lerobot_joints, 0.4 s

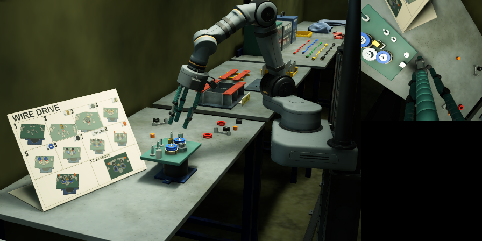R joints 56 -89 11 112 -24 49 -49, 493 44 145, 31 4 -95, 93 -24 29, 48. Torso joints 717. Base. Camera 181 1736 699, 17 -94 -31, -98 -18 1
{"j1.pos": 56.4, "j2.pos": -88.9, "j3.pos": 10.7, "j4.pos": 111.5, "j5.pos": -24.1, "j6.pos": 48.9, "j7.pos": -49.3, "grip.pos": 37, "t1.pos": 716.8, "forward.pos": 0.0, "left.pos": 0.0, "turn_left.pos": 0.0}

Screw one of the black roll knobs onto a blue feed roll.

{"j1.pos": 54.9, "j2.pos": -73.8, "j3.pos": 21.1, "j4.pos": 103.9, "j5.pos": -18.0, "j6.pos": 59.5, "j7.pos": -81.4, "grip.pos": 37, "t1.pos": 716.8, "forward.pos": 0.0, "left.pos": -0.1, "turn_left.pos": 0.0}
